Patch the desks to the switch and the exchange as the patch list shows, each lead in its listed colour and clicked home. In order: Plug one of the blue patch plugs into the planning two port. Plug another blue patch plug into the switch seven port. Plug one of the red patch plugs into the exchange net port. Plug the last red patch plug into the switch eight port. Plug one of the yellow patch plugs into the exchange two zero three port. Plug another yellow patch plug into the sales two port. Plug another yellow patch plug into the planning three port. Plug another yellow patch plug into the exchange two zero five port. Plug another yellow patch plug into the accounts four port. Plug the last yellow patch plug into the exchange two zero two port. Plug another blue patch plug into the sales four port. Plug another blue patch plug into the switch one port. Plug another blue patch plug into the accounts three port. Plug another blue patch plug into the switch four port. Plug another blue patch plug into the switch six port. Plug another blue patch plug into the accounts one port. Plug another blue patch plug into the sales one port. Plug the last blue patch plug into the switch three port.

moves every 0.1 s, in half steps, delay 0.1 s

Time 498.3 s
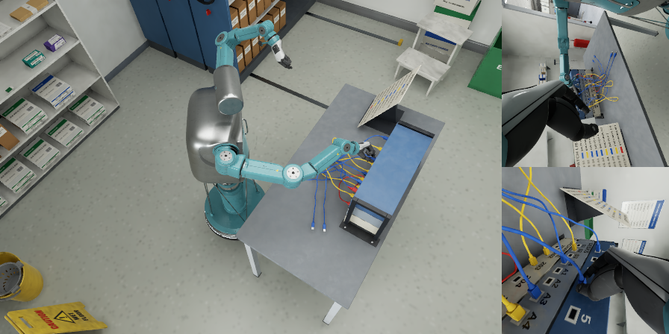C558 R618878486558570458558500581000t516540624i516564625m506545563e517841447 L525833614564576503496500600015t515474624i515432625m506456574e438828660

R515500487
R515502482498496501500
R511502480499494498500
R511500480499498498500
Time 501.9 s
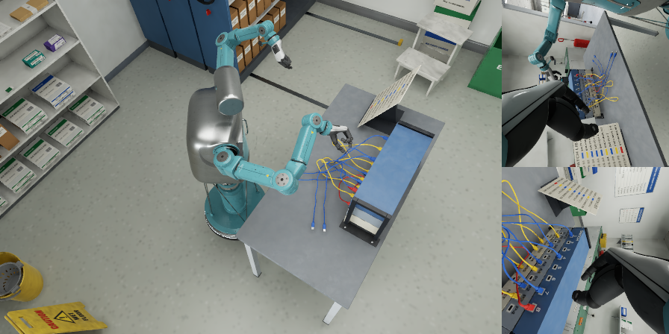C558 R575835471536573443585499553014t516526624i515567625m507543574e507819424 L525833614564576503496500600015t515474624i515432625m506456574e438828660

R450558420505536504500
R455566422502536503500
R461570423502532503500
R463572424504530502500
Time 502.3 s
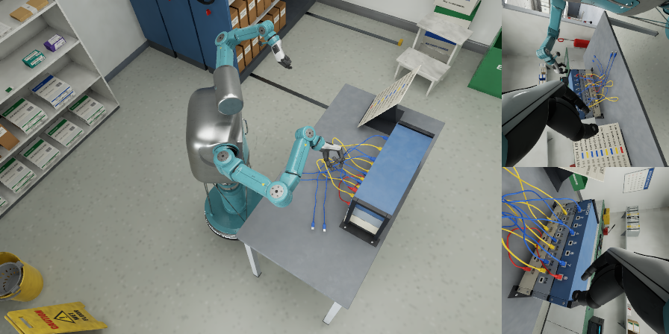C558 R565848454520576438595500530014t516526624i515567625m507543574e500826413 L525833614564577503496500600015t515474624i515432625m506456574e438828660

R464574426504530502500
R469578430504528502500
R474584434503526501500e462528466
R478590437503524501500e461526469
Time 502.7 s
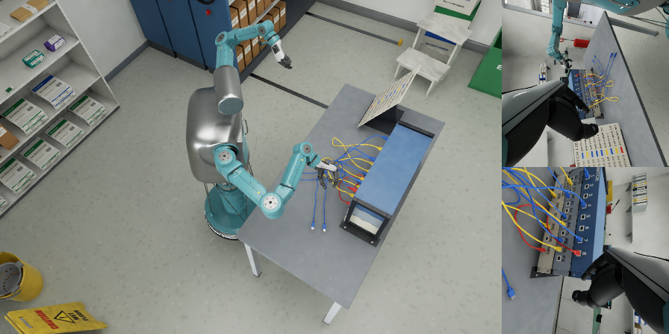C558 R558865439507578437599500510014t516526624i515567625m507543574e491833405 L525833614564576503496500600015t515474624i515432625m506456574e438828660

R483594443503522501500
R489596449503520501500
R495600455503518501500
R498602460503516501500
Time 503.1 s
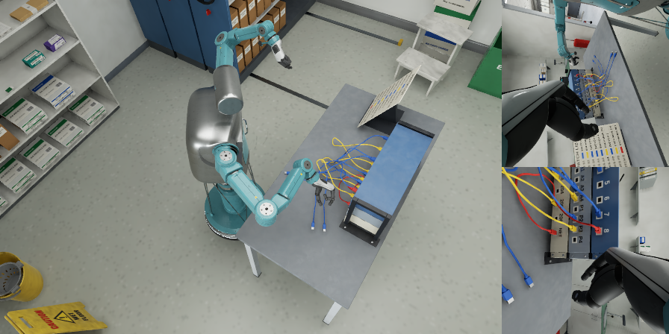C558 R555885428497579439600500495014t516526624i515567625m507543574e486840402 L525833614564576503496500600015t515474624i515432625m506456574e438828660

R502602467502512499500
R505598472502508499500e500528504
R507588480
R507578484
